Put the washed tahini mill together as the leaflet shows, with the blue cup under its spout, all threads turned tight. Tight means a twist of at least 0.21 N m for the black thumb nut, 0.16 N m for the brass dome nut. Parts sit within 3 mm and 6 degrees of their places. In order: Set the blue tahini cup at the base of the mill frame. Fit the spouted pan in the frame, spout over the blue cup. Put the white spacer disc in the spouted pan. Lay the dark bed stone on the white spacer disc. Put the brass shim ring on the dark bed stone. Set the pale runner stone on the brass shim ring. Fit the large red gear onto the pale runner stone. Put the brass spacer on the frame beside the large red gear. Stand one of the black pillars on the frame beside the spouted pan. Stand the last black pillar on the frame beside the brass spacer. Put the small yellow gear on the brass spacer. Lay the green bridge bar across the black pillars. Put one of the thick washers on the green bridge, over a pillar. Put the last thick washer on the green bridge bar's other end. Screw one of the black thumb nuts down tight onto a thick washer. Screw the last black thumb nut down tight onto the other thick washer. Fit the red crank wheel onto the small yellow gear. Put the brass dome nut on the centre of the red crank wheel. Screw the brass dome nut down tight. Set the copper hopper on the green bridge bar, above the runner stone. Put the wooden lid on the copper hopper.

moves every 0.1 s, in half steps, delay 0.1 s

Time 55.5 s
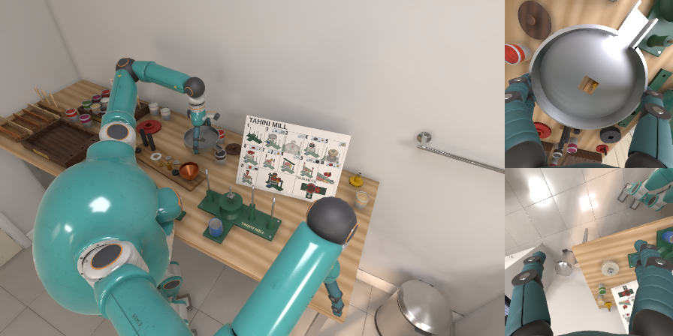C545 R529645309500600499425500566126t500425646i512574647m488574647e481621262 L450684471500600500480500402126t500581641i512419641m488418641e381628504

L541470426498550501500
L543472425499550498500
L543474425499550498500
L543476425500552500500e594494477
L543482425500552500500
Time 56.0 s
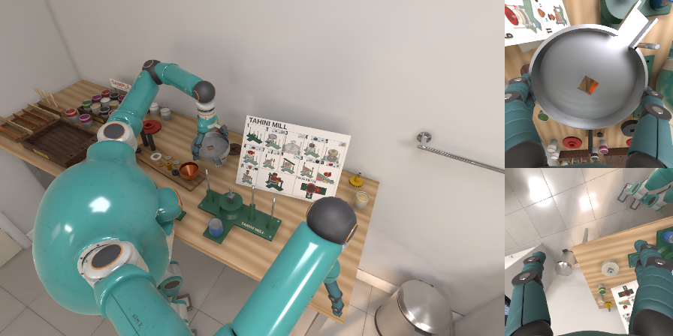C545 R529645309500600499425500566126t500425646i512574647m488574647e481621262 L462677451500600500436500423126t500581641i512419641m488418641e406628503

L545490424500552500500
L544496422498552501500
L544498422498552501500
L545502424499552498500
L542508427499550498500e572506449
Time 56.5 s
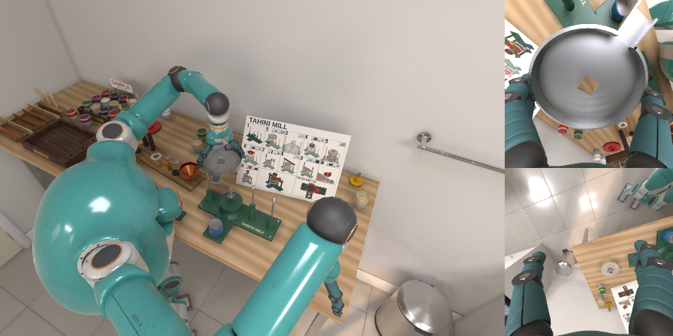C545 R529645309500600499425500566126t500425646i512574647m488574647e481621262 L474675430499600500407499463126t500581641i512419641m488418641e432629493

L535518437499542498500
L527532450499532498500
L516542470500520500500
L508544487500510500500
L504534495t500477508m500524508
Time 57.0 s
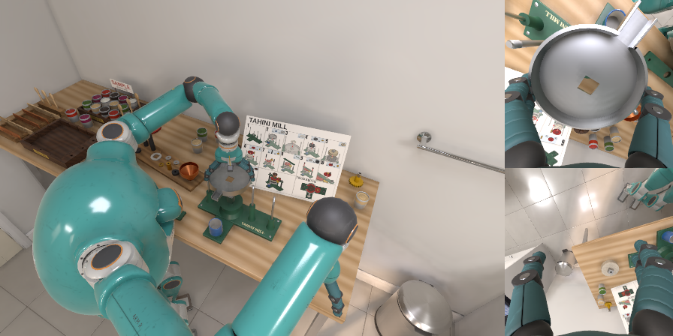C545 R529645309500600499425500566126t500425646i512574647m488574647e481621262 L482683416499600500400499494126t500581641i512419641m488418641e447633482

L501524497
L500510500
hold
hold
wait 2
L499502498
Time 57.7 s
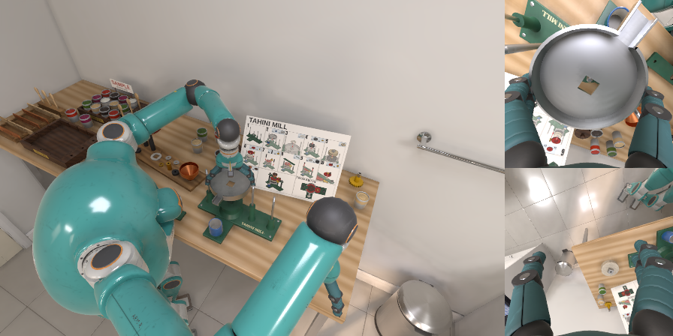C545 R529645309500600499425500566126t500425646i512574647m488574647e481621262 L482688416499600500400499494126t500582641i512419641m488419642e448637482

L499506496
L499514496
L499522496
L499530498
L500532500
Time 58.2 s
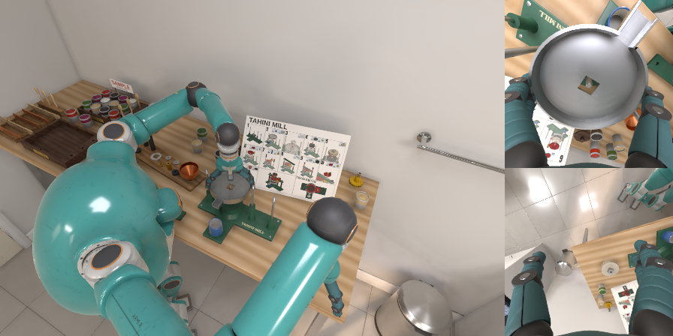C545 R529645309500600499425500566126t500425646i512574647m488574647e481621262 L482692415499600500400499494126t500582641i512419641m488419642e448638482

L500532500
L500530500
L500524500
L498518501
L500508500
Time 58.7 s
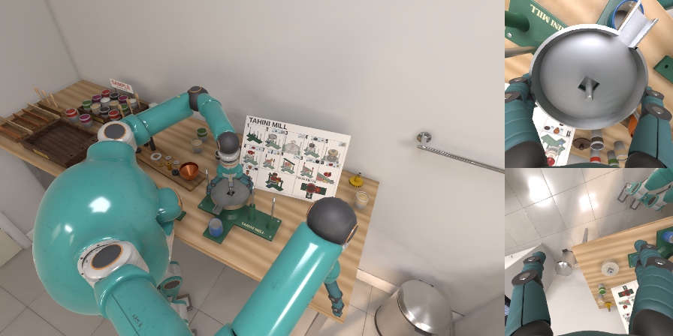C545 R529645309500600499425500566126t500425646i512574647m488574647e481621262 L482700415499600500400499494126t500582641i512419641m488419642e449643482

L500502500
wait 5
L499500498
hold
L501502497498502501500
L502504499
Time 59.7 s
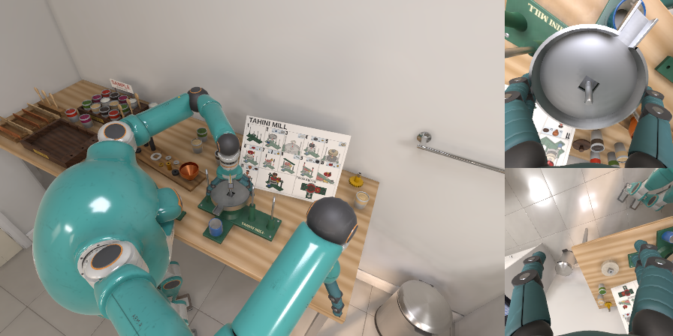C545 R529645309500600499425500566126t500425646i512574647m488574647e481621262 L481701415499600500400499494126t500582641i512419641m488419642e449644482

L500504500
L500504500
L500508500
L500512500
L500518500
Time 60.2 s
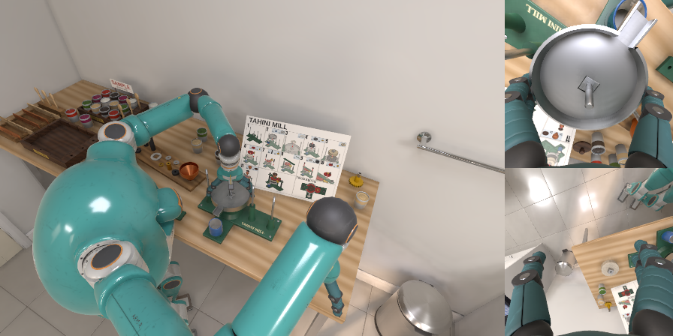C545 R529645309500600499425500566126t500425646i512574647m488574647e481621262 L482703415499600499400499495126t500582641i512419642m488419642e449645482

L500520500
L500522500e502504499
L500520500
L500516500
L498512501
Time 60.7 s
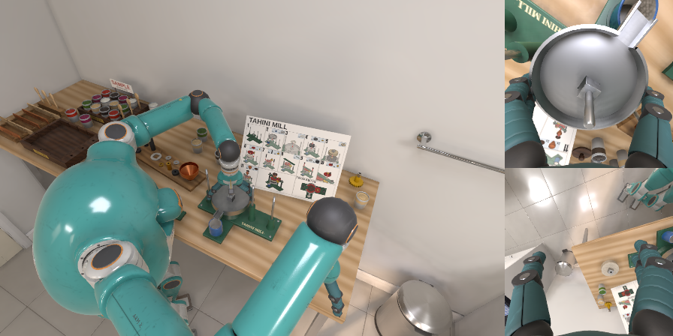C545 R529645309500600499425500566126t500425646i512574647m488574647e481621262 L481709415499600499400499495126t500582641i512419642m488419642e449648482

L498508501
L500504500
hold
hold
hold
hold
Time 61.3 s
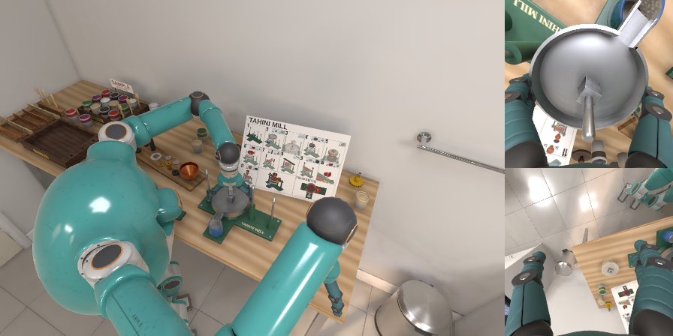C545 R529645309500600499425500566126t500425646i512574647m488574647e481621262 L481711415499600499400499495126t500582641i512419641m488419642e449649483

hold
L500500500t500488505i500509504m500511505
Lt500501500i500500501m500500501
Lt500501499i500498499m500498499
Lt500502498i500498498m500498498
Lt500503498i500497497m500497497
Lt500508494i500492495m500493495
Li500492495m500493495
Li500495497
hold
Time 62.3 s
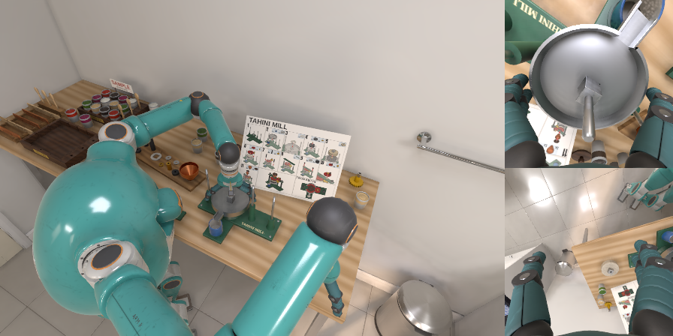C545 R529645309500600499425500566126t500425646i512574647m488574647e481621262 L481711415499600499400499495126t500591634i512410636m488410636e449649483

Lt500501500i500499500
L500494500i500499499m500499500
L500482500
L500466500
L500450500
L500438500
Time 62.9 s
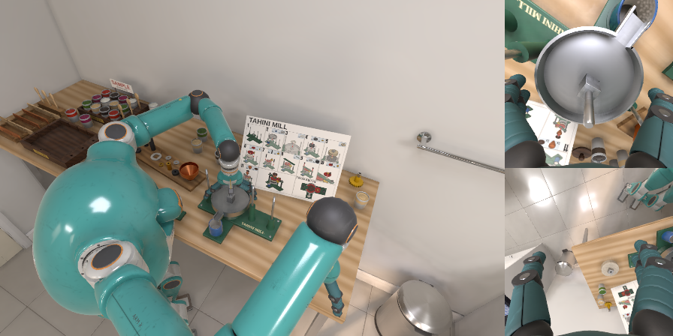C545 R529645309500600499425500566126t500425646i512574647m488574647e481621262 L481707415499600499400499495126t500593634i512409635m488408635e449647483

L500434500
L500442500
L498460501
L500476500
L500490500
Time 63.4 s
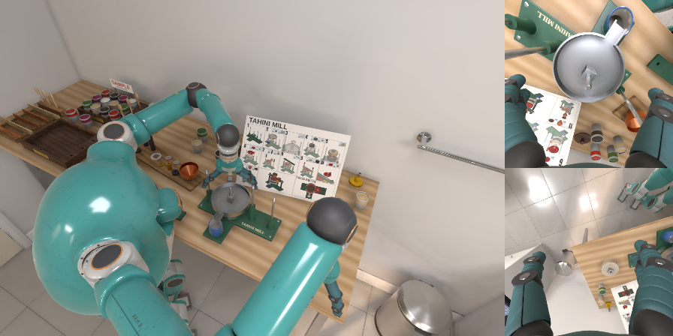C545 R529645309500600499425500566126t500425646i512574647m488574647e481621262 L481692415499600499400499495126t500593634i512409635m488408635e448639482

hold
hold
B500500501
B500497507
B499492518
B498486532
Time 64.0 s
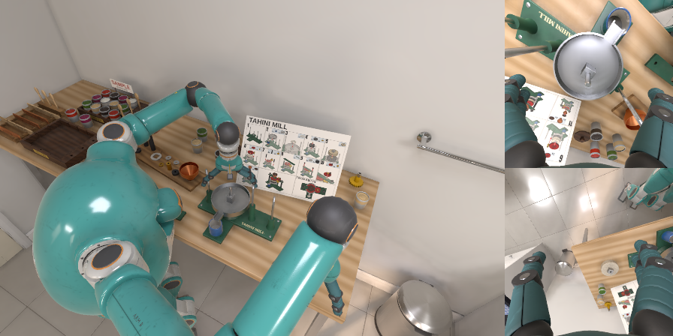C545 R529645310500600499425500566126t500425646i512574647m488574647e482621262 L481691415499600499400499494126t500593634i512409635m488408635e448638482

B497481545
B497476555
B497472564
B497470570
B497468574
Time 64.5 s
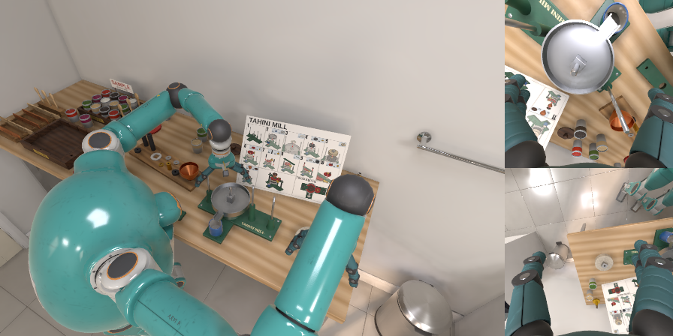C545 R540645323500600499414500552126t500425646i512574647m488574647e502621268 L474691418499600499403499477126t500593634i512409635m488408635e429638478

B497468575
B497469574
B497470569
B498473563
B498477555
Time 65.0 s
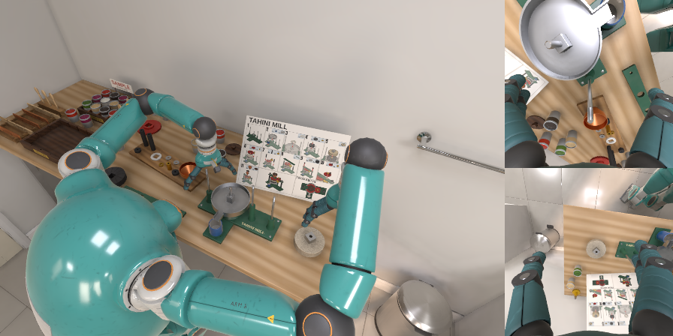C545 R553645347500600499403500526126t500425646i512574647m488574647e531621284 L462691420500600499413499451126t500593634i512409635m488408635e403638466

B498481544
B498486532
B499492519
hold
hold
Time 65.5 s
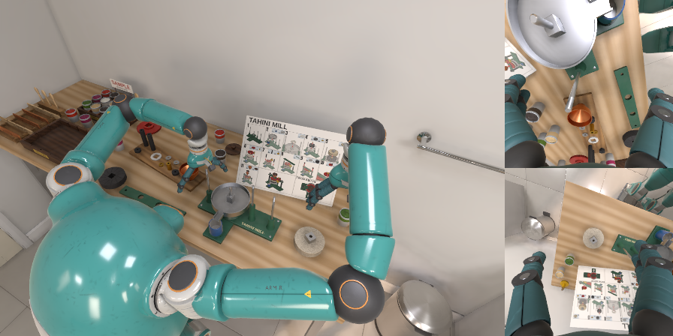C545 R557645361500600500401500511126t500425646i512574647m488574647e545621296 L456691420500600499421499438126t500593634i512409635m488408635e390638456

hold
hold
hold
hold
Lt500496503i500503503m500503503
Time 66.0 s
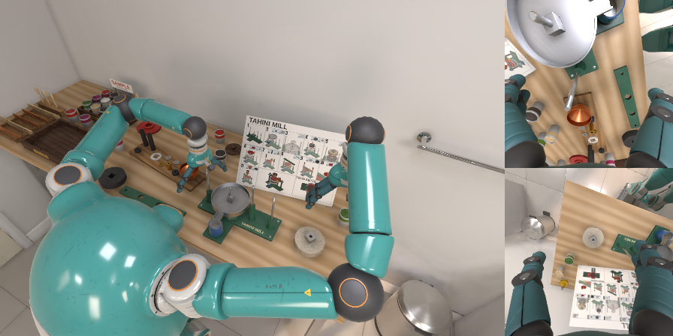C545 R556645361500600500401500511126t500425646i512574647m488574647e545621296 L456691420500600499421499438126t500593634i512409635m488408635e390638456

Lt500491507i500509507m500509507
Lt500485510i500515510m500515510
Lt500485509i500515509m500515509
Li500511506m500511506
hold
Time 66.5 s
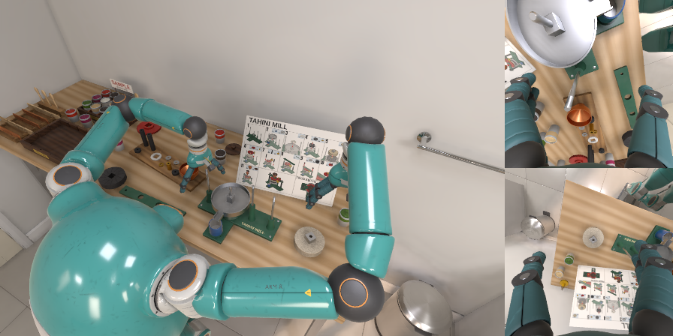C545 R556645361500600500401500511126t500425646i512574647m488574647e545621296 L456691420500600499421499438126t500580643i512420643m488420644e390638456

hold
hold
L500490500t500494500i500507500m500507500
L500478500t500488500i500513500m500513500
L498464501t500489500i500513500m500512500
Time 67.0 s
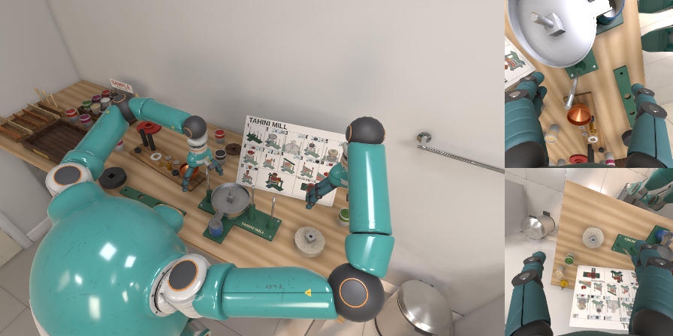C545 R556645361500600500401500511126t500425646i512574647m488574647e545621296 L456689420500600499421499438125t500572646i512430646m488430647e391638456

L497454502500498500500t500490500i500512500m500511500
L490454510500490500500t500493500i500512500m500512500
L479464519500482500500t500494500i500513500m500512500
L467482533500470500500t500495500i500512500m500511500
L454498543500460500500t500494499i500512494m500512496
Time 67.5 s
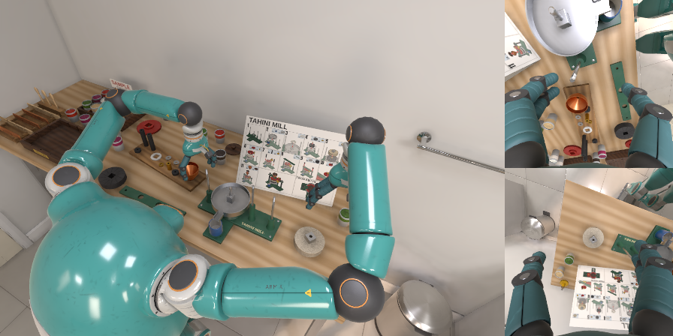C545 R557645361500600500401500511126t500425646i512574647m488574647e545621296 L453679424500600499428499431091t500557646i512450646m488449647e387632456

L444516553500452500500t500492499i500512489m500512492
L434530560501444502500t500491500i500506494m500512488e412506502
L430540565501440502500t500491497i500505493m500505493e408506497
L430542567500438500500t500490494m500503494e407508491
L428544568500438500500t500491491i500503496
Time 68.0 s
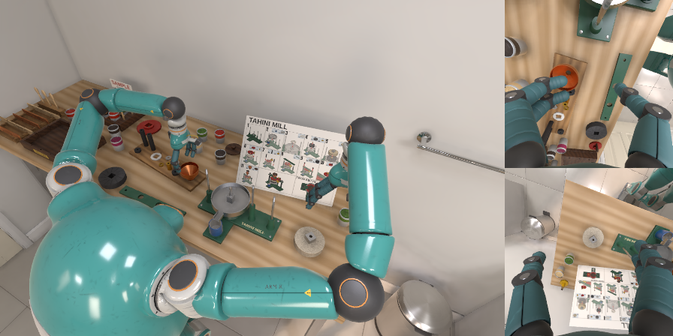C545 R556645361500600500401500511126t500425646i512574647m488574647e545621296 L436686439500600499471499404064t500546644i512464637m488465636e366633456

L428540568501438502500t500494493
L427542567501438502500t500496494
L428542568500438500500t500497497m500501500
L428542568500438500500t500498502i500502499m500503500
L430542567500438500500t500501501i500499500m500500501
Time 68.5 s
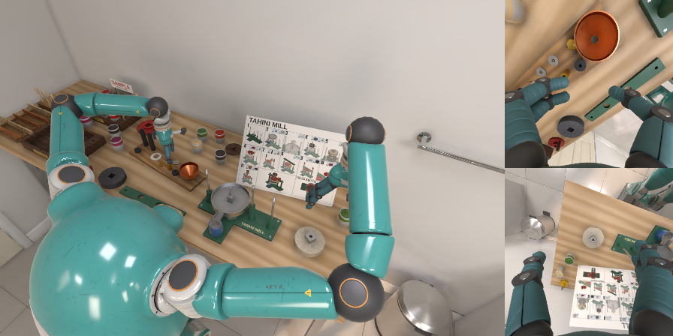C545 R556645361500600500401500511126t500425646i512574647m488574647e545621296 L416697458500600499530499404053t500536634i512466634m488466634e344636451

L429542566503438501500t500500499i500500499m500499500
L429542566503438501500t500499496i500499500
L432542563500440500500t500499497
L435544561500444500500
L444544553502450499500e482498488
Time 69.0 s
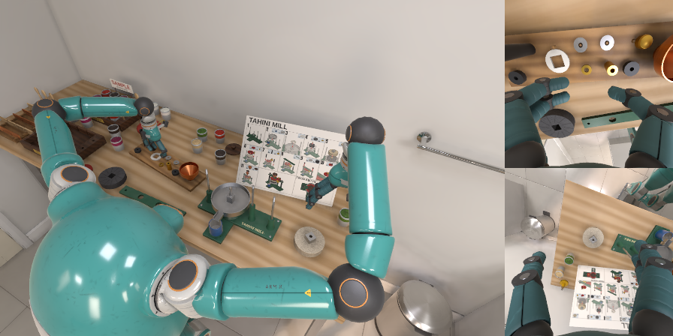C545 R556645361500600500401500511126t500425646i512574647m488574647e545621296 L397709475500600499577499437052t500535633i512466634m488466634e331637445

L451540545503458501500
L467530533501470502500
L480524521500482500500
L491514508500492500500
L497504502
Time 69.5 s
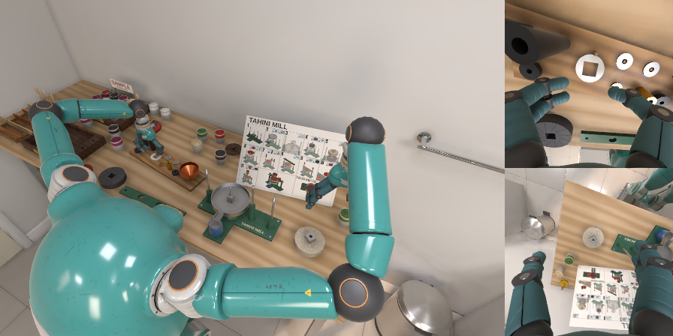C545 R556645361500600500401500511126t500425646i512574647m488574647e545621296 L387718485500600500593500463053t500535633i512466634m488465634e329638443

hold
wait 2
L504508502
L507518507
L511530512
L510538515
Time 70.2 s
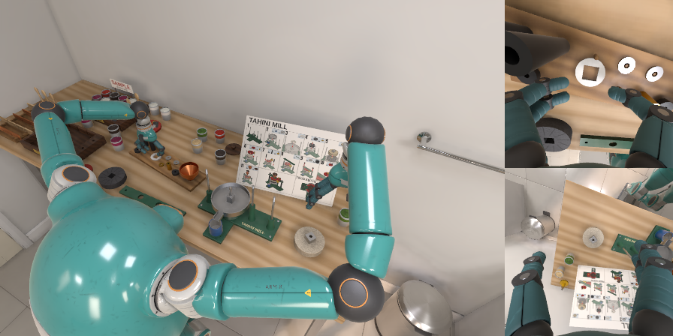C545 R556645361500600500401500511126t500425646i512574647m488574647e545621296 L388720486500600500593500463053t500535633i512466634m488465634e330639444

L509534513502500499500
L506524508
L502516503
L501510502
hold
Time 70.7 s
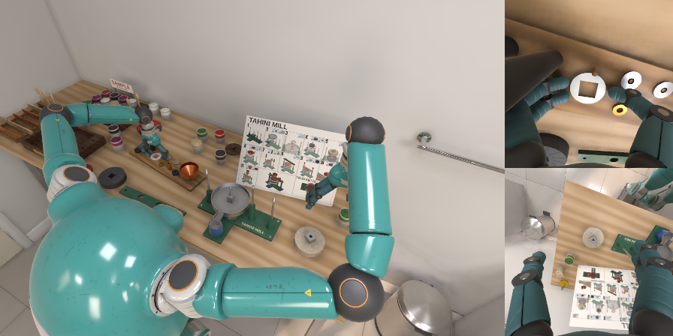C545 R556645361500600500401500511126t500425646i512574647m488574647e545621296 L390727488500600500593500463053t500535633i512466634m488465634e333643447

hold
L500504500t500497497i500504497m500505497
L500506500t500496497i500505497
Lm500505498
Lt500497499i500504499m500504499
Li500505500m500505500
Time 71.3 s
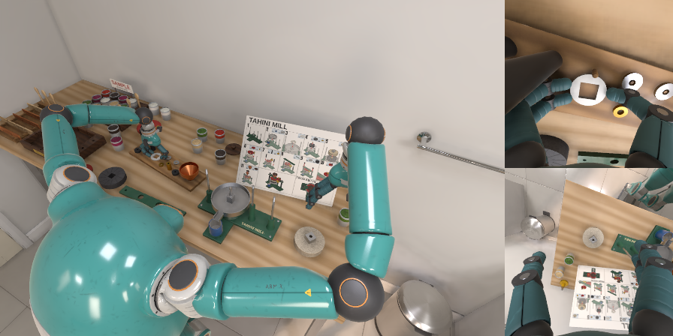C545 R556645361500600500401500511126t500425646i512574647m488574647e545621296 L390728489500600500593500463045t500532629i512470631m488470631e333644447

Lt500503502i500505500m500501500
Lt500499500m500504500
Lt500495499i500504499m500505499
Lt500494498
L501502502
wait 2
L500498500
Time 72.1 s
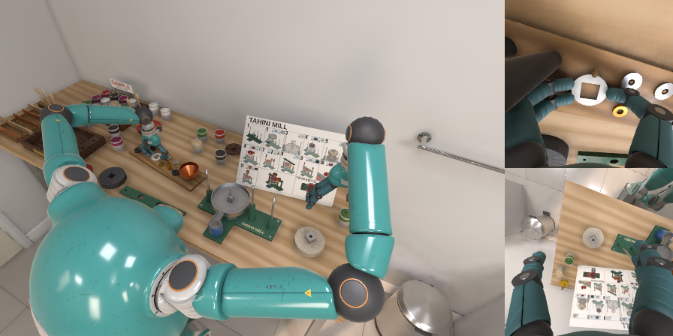C545 R556645361500600500401500511126t500425646i512574647m488574647e545621296 L390728488500600500593500463042t500532630i512473631m488473631e333644447

L499492498
L498482494
L501470487
L511462478
L528456466
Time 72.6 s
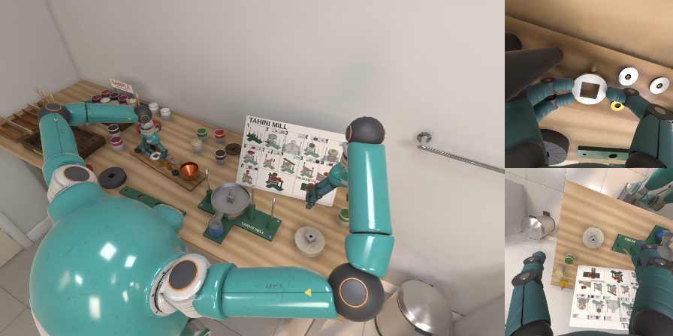C545 R556645361500600500401500511126t500425646i512574647m488574647e545621296 L390724487500600501593500463042t500531630i512473631m488473631e332642446

L551454453
L567450445
L578450440498498501500
L581450438e545492523
L581450438e549486522
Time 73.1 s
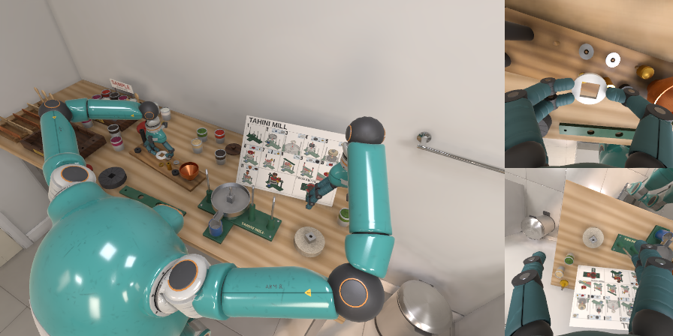C545 R556645361500600500401500511126t500425646i512574647m488574647e545621296 L404711474500600501593500463042t500531630i512473631m488473631e335639448

L581448438e557490524
L583448436
L581452438
L582448439
L581448438
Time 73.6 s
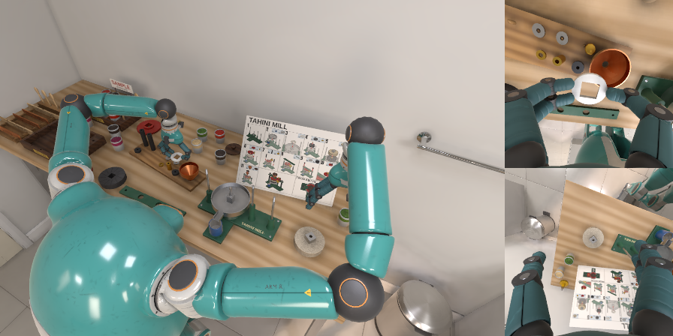C545 R556645361500600499401500511126t500425646i512574647m488574647e545621296 L426697457499600501593501463042t500531630i512473631m488473631e352637454

L581450438
L581450438e592474503
L583454436
L583458436
L583472434500498500500
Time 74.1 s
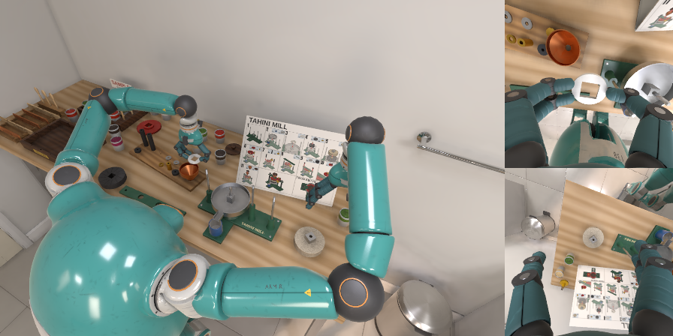C545 R556645361500600500401501511126t500425646i512574647m488574647e545621296 L449683440499600501593501463042t500531630i512473631m488473631e376631456

L586484434
L586504434
L584522435
L573538443
L559544455
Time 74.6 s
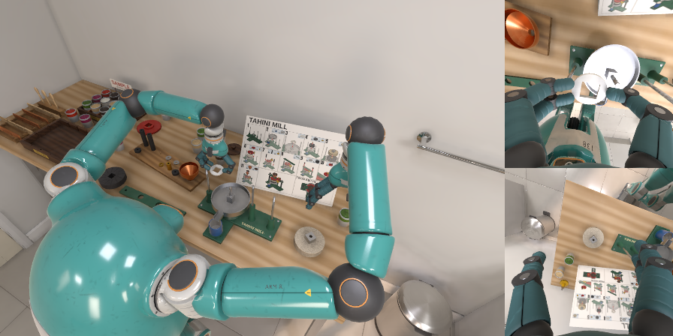C545 R556645361500600499401500511126t500425646i512574647m488574647e545621296 L472682422499600501593502464042t500531630i512473631m488473631e404630450

L540538470
L522528483
L510514493
hold
hold
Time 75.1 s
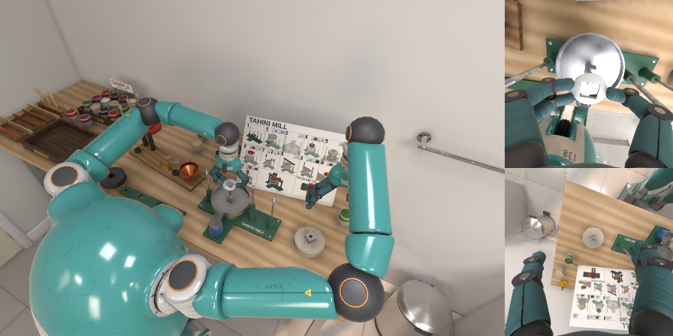C545 R556645361500600500401500511126t500425646i512574647m488574647e545621296 L481690415499600501593501464042t500531630i512473631m488473631e415634446

hold
hold
L500504500500498500500
L501508502497496499500
L501516502
L499524503497498499500
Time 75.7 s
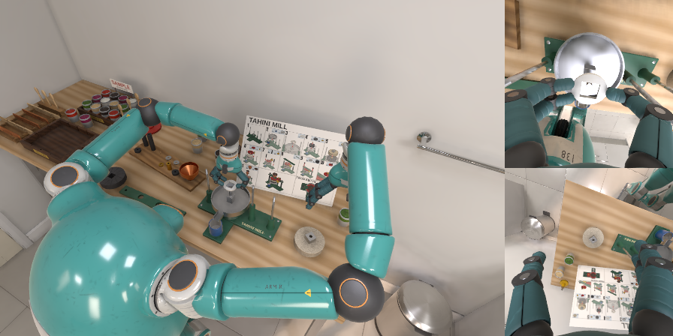C545 R556645361500600500401500511126t500425646i512574647m488574647e545621296 L482691415499600500594501466042t500531630i512473631m488473631e414635446

L500532500
L500534500e499510503
L500536500
L500534500
L500528500500498500500
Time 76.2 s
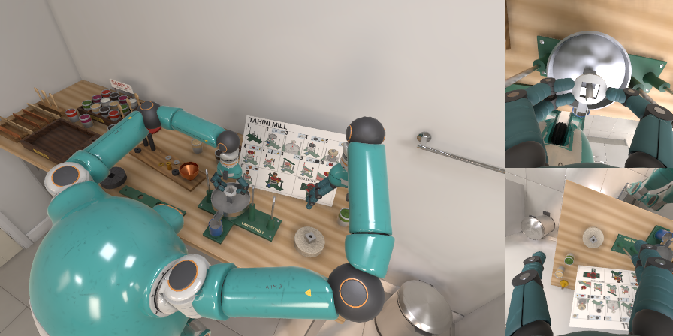C545 R556645361500600500401500511126t500425646i512574647m488574647e545621296 L482700415499600499594500466042t500531630i512473631m488473631e414639447

L500520500
L500510500
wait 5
L500502500
hold
L500504500
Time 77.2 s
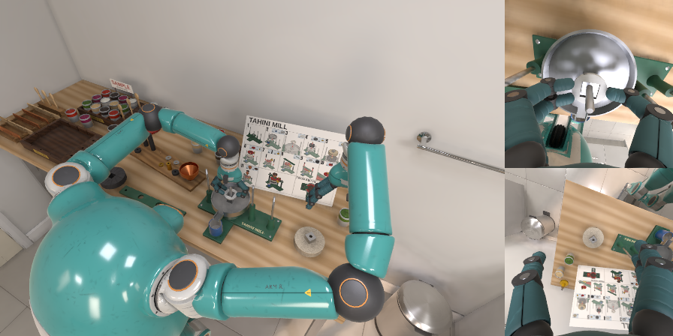C545 R556645361500600500401500511126t500425646i512574647m488574647e545621296 L482704415499600499594500467042t500531630i512473631m488473631e414641448

L500504500
L500506500
L500508500
L500510500
L500516500
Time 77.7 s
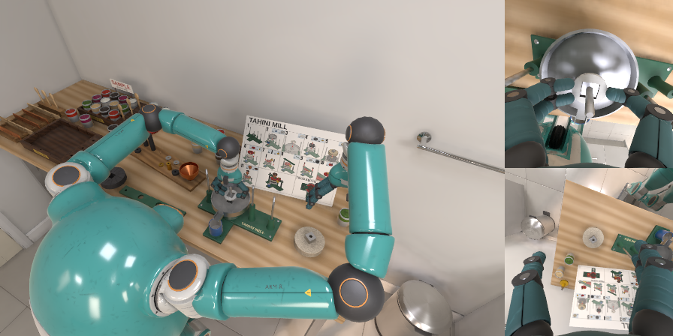C545 R556645361500600500401500511126t500425646i512574647m488574647e545621296 L482705415499600499594500467042t500531630i512473631m488473631e414642448

L500520500
L500522500
L500520500
L500516500
L500512500
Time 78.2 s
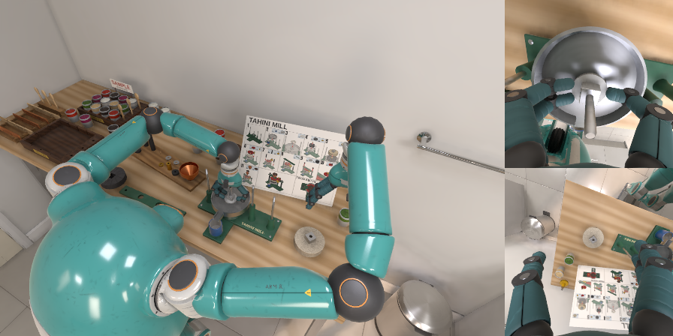C545 R556645361500600500401500511126t500425646i512574647m488574647e545621296 L482711415499600499594500467042t500531630i512473631m488473631e415645448

L500508500
L500504500
L500502500
hold
hold
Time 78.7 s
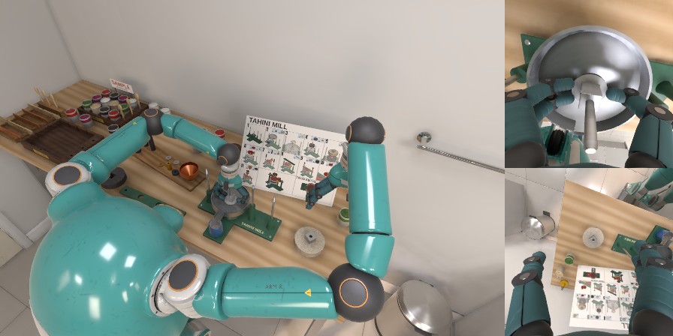C545 R556645361500600500401500511126t500425646i512574647m488574647e545621296 L482712415499600499594500467042t500531630i512473631m488473631e415646448

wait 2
Lt500498499i500502499m500502500
Lt500501500i500501500m500501500
Lt500502500i500498500m500498500
Lt500503500i500497500m500497500
Lt500503502i500494501m500494501
Lt500501501
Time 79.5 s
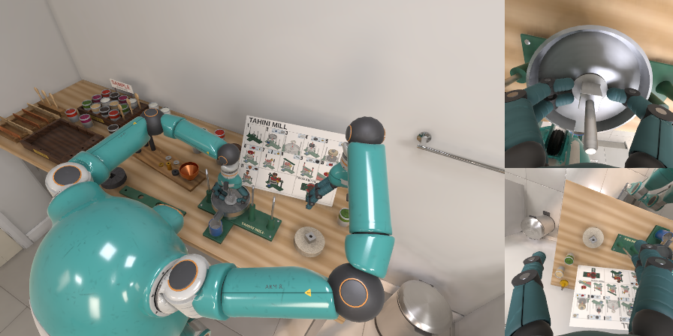C545 R556645361500600500401500511126t500425646i512574647m488574647e545621296 L482712415499600499594500467044t500533630i512472631m488472631e415646448

Lm500497500
Li500498500
L500498500
hold
L500498500
L500498500
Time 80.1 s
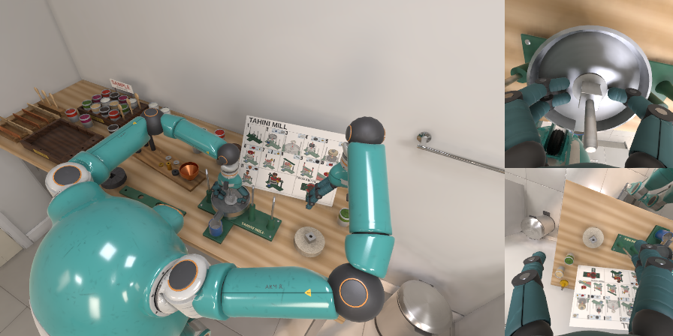C545 R556645361500600500401500511126t500425646i512574647m488574647e545621296 L482712415499600499594500467050t500534631i512467632m488467631e415646448

L500494500
L500488500
L500476500
L500462500
L500458500
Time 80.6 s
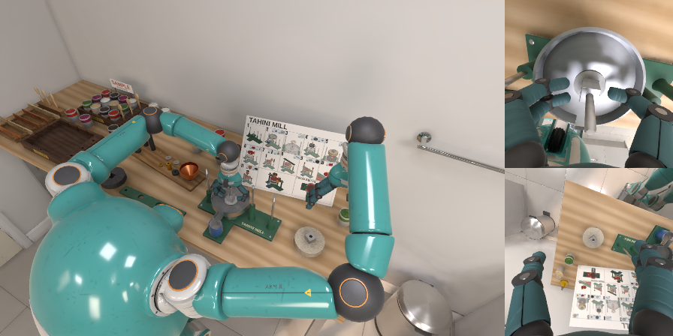C545 R556645361500600500401500511126t500425646i512574647m488574647e545621296 L482708415499600499594500467050t500534631i512467632m488467631e415644448

L500468500
L500482500
L500492500
hold
hold
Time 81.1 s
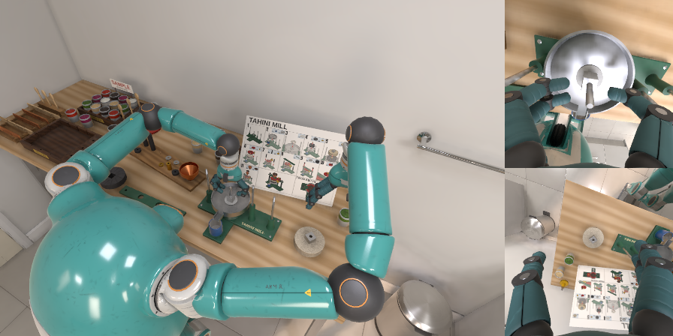C545 R556645361500600500401500511126t500425646i512574647m488574647e545621296 L482702415499600499594500467050t500534631i512467632m488467631e414640448

hold
L500490500t500503505i500492511m500491511
L500474500t500514514i500485515m500485515
L498450501t500522514i500481512m500481513
L494430502500502500500t500527509i500476506m500476506
L482414505500506500500t500522503i500478502m500478502
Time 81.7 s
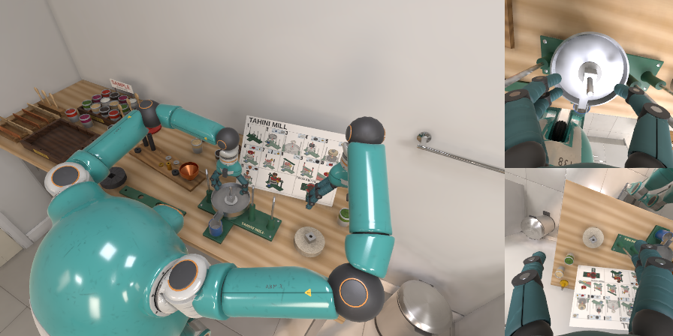C545 R556645361500600500401500511126t500425646i512574647m488574647e545621296 L481694415500600499594500467084t500551644i512450646m488450646e414637447

L466410514500510500500t500517500m500484500
L441428523500514500500i500492499m500491499
L418454532500520500500m500497500
L394484541501526502500i500488497
L384506543501528502500i500495499
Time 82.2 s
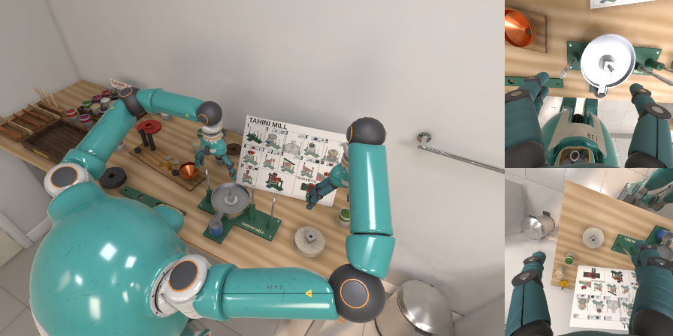C545 R557645361500600500401500511126t500425646i512574647m488574647e545621296 L466676421500600499589499454124t500572646i512433647m488430647e401628451

L381520545501530502500e376512524
L383528541500530500500e371514513
L385536537500528500500e370518501
L385540537501528502500e370518490
L385542537501528502500e367510475
